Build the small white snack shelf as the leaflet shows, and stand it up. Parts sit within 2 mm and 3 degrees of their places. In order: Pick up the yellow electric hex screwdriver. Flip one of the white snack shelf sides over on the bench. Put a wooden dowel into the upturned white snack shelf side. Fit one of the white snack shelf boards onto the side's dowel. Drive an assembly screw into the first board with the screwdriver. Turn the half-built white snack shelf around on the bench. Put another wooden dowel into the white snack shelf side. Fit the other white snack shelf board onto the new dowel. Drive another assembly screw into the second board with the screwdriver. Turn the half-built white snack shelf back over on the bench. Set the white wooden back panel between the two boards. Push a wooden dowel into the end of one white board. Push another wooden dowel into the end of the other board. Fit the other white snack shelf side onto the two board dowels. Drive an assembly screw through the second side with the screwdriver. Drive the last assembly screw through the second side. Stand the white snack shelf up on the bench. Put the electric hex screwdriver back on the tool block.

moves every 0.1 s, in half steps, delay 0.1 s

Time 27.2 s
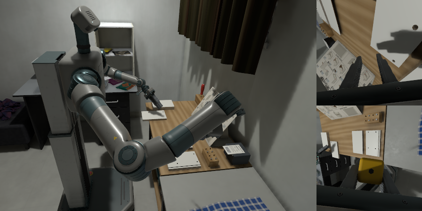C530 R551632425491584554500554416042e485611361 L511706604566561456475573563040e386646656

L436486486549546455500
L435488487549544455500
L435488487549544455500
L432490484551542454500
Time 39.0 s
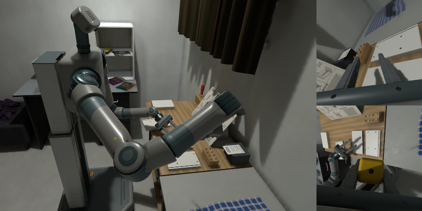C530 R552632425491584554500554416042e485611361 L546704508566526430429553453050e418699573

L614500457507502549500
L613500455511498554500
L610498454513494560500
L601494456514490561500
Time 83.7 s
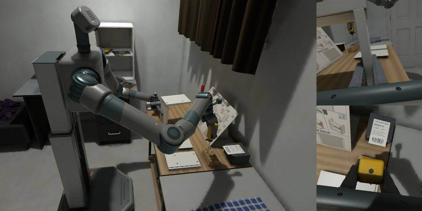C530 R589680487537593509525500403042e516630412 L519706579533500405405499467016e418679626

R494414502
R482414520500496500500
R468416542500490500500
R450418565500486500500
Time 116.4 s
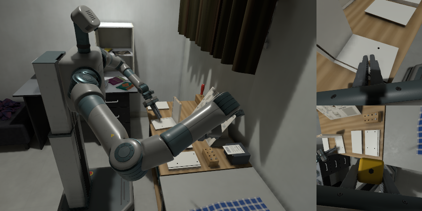C530 R551632424492584553499553415042e483607358 L512715578553571454435500424006e417634661

L498508501
L498512501
L498516501
L497516500
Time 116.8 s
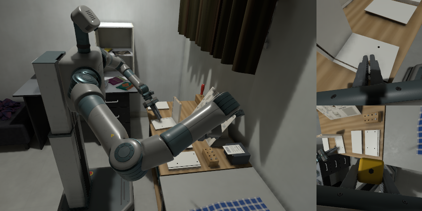C530 R551632424492584553499553415042e483607358 L512717578553571454435500424006e417635661

hold
hold
hold
L497512500
L497518500
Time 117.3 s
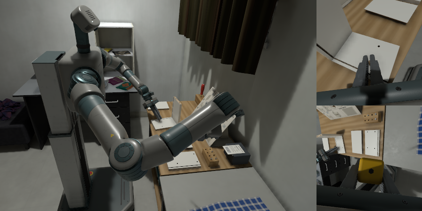C530 R551632424492584553499553415042e483607358 L512718578554570454435500424006e417636661

L497522500
L497524500
L497524500
hold
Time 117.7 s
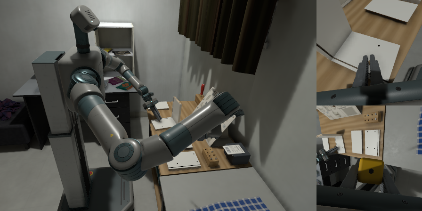C530 R550632424492584553499553415042e483607358 L512719578554570453435500424006e417636660

hold
L497518500
L497508500
L497500500
L497498500
hold
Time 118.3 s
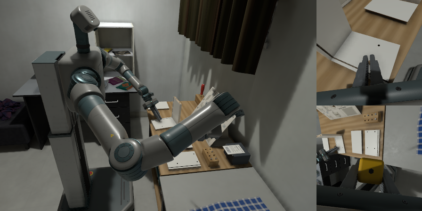C530 R551633424492584553499553415042e483607359 L512719578554570454435500424006e417637660

hold
hold
hold
hold
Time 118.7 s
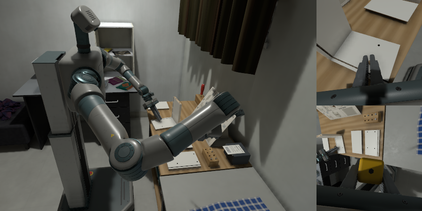C530 R551632424492584553499553415042e483607358 L512719578554571454435500424006e417637660

hold
hold
L499498498
hold
hold
L499498498500500500514
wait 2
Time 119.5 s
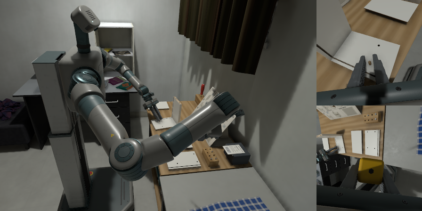C530 R551632424492584553499553415042e483607358 L512719577554571454435500424020e417637660

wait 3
L499484506502500499500
L501460512504502499500
L510450535512510496500
L521462568525522494500e523432523
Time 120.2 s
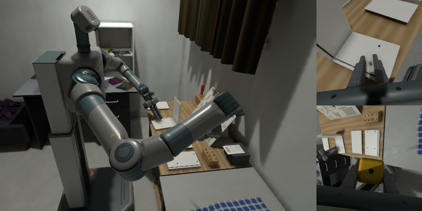C530 R551632424492584553499553415042e483607358 L512717578554571455435501424020e417635661

L531482600533530491500
R498496501 L538488613536536492500
L537488616533536491500
L538486613529536489500
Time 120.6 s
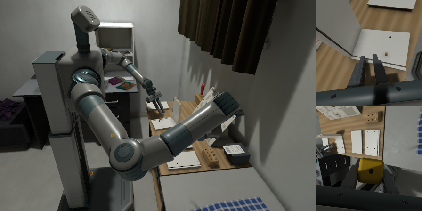C530 R551632424492584553499553415042e483607358 L517712593550577459424516437020e421623665

L538486613525536490500
L539488612521536488500
L540490609517534486500
L540494609513532484500
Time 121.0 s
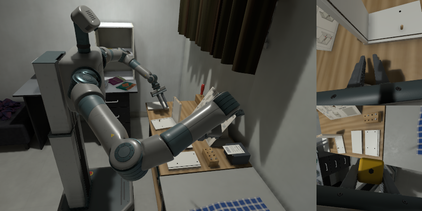C530 R551632424492584553499553415042e483607358 L525710614546580461414529459020e422617666

L540502609509530481500
L542510608505526479500
L542518608504522475500
L542526605504518470500
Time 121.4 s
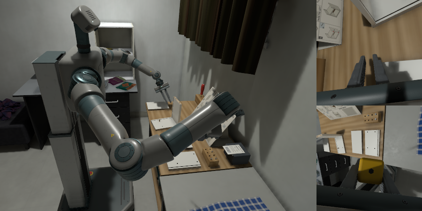C530 R551632424492584553499553415042e483607358 L532710634546578457411541478020e424620665

L533526585504512475500
L517518549501506484500
hold
hold
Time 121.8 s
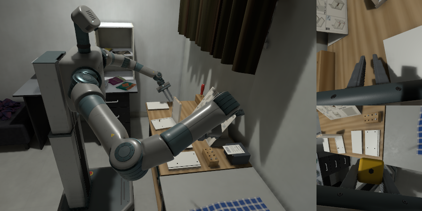C530 R551632425492584553499553415042e483607358 L539715649553571453417553486020e428630661

hold
hold
L500524500503500500480
L498546501
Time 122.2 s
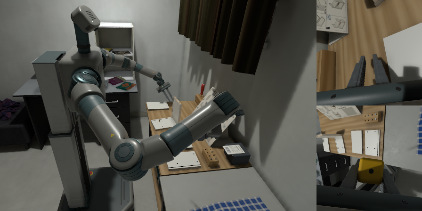C530 R551632424492584553499553415042e483607358 L539715649554571454417554486020e428630661

L489550498502500499500
L476534497
L462514495502500499500
L451502493
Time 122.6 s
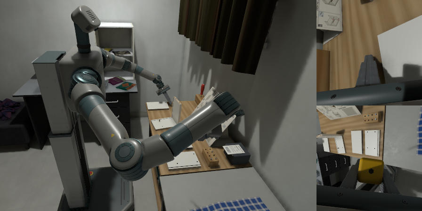C530 R551632424492584553499553415042e483607358 L538723649554571454417554486000e429634659

L440498491
L431498490
L428500487e448472520
L430500488
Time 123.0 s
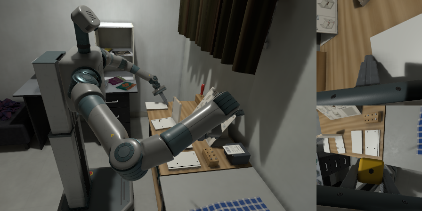C530 R551632424492584553499553415042e483607358 L528723648554571455417554486000e420631662

L443500489
L460500492
L478500496
L492500499
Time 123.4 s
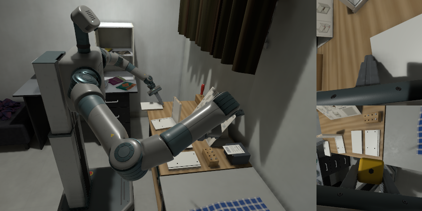C530 R551632424492584553499553415042e483607358 L518723646554571455417554486000e412626665

L511496502
L525484504
L528452505
L517424503
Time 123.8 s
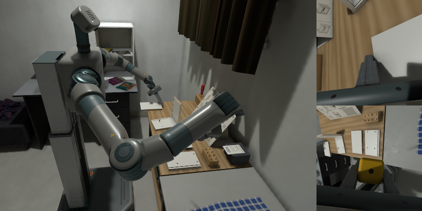C530 R551632424492584553499553415042e483607358 L519722646554571455417554486000e413627665

L503434500
L497462500
hold
hold
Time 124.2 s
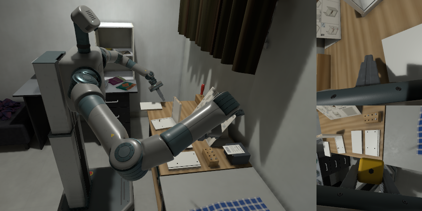C530 R551632424492584553499553415042e483607358 L521712646554571455417554487000e412621666

hold
hold
hold
L475496488475486503540
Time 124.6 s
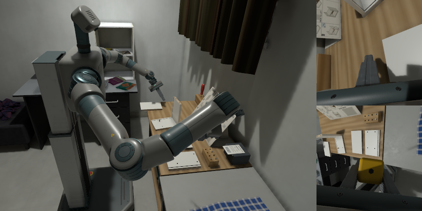C530 R551632425492584553499553415042e483607358 L521712647554571455417554487000e412621666

L453494479450474506500
L437492473433464508500
L436486474429462506500
L436482474427462507500
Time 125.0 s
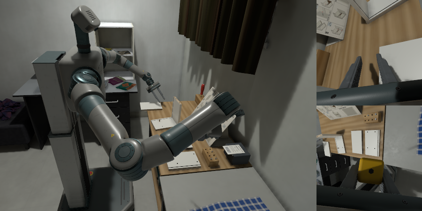C530 R551632424492584553499553415042e483607358 L515711644558561446418545464040e406622667

L437478476427462507500
L439476477427462507500e456506497
L439474479429462506500
L439474482429462506500
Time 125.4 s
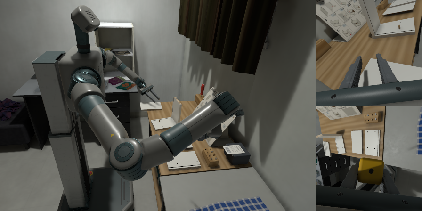C530 R551632424492584553499553415042e483607358 L503708639569538439430517431040e397624666

L437476483427462507500
L438478485428462509500
L438480485427462507500
L436486486427462507500
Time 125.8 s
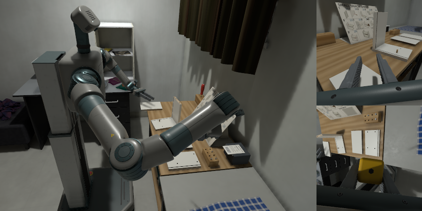C530 R551632424492584553499553415042e483607358 L492704636582516445448479417040e389624665

L435492487429462506500
L436496489430462508500
L436502489430462508500
L434512490427462507500
